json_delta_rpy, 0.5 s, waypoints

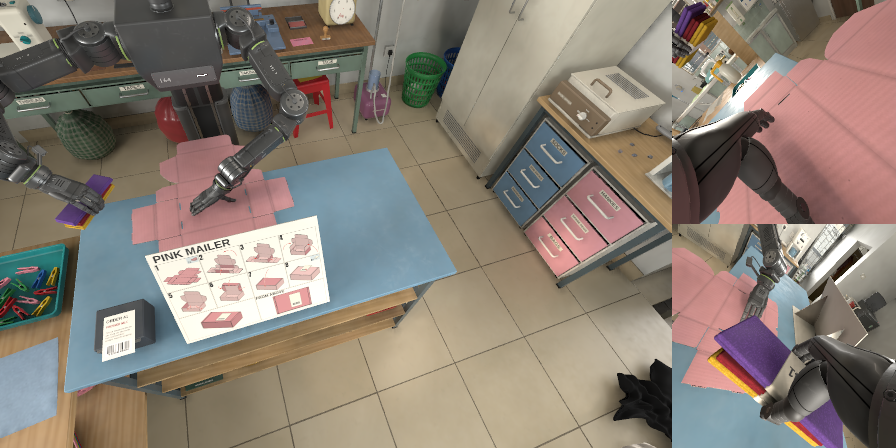R 492 -327 1011, 0 0 -100, 42 91 0, 51, tips 13 5 105, 18 68 106, 3 69 105, -11 68 102, -23 73 92. L 456 -24 829, 0 -1 -100, 0 100 -1, 81, tips 13 31 89, 18 -110 89, 3 -111 91, -11 -111 88, -26 -105 70. Base. Camera 1207 122 1777, -49 22 -84, 32 94 6

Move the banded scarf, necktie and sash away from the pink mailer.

{"right": {"position": {"x": 0.0, "y": 0.1, "z": 0.4}, "grip": 0.45, "thumb": {"thumb_x": 0.1, "thumb_y": 18.9, "thumb_z": -1.8}, "index": {"index_x": -0.2, "index_y": -11.5, "index_z": -1.2}, "middle": {"middle_x": 0.1, "middle_y": -4.3, "middle_z": -0.5}, "ring": {"ring_x": 0.1, "ring_y": -2.7, "ring_z": 0.5}}, "left": {"position": {"x": -1.9, "y": 1.2, "z": -8.2}, "rotation": {"roll": 0.0, "pitch": -0.2, "yaw": 0.0}, "thumb": {"thumb_x": -0.1, "thumb_y": 0.1, "thumb_z": -0.1}, "index": {"index_x": 0.0, "index_y": 0.0, "index_z": 0.3}, "middle": {"middle_x": 0.0, "middle_y": 0.0, "middle_z": -0.1}, "ring": {"ring_x": 0.0, "ring_y": -0.1, "ring_z": -0.1}, "little": {"little_x": 0.6, "little_y": 0.3, "little_z": 0.7}}, "base": {"forward": 0.0, "left": -0.1, "turn_left": 0.0}}
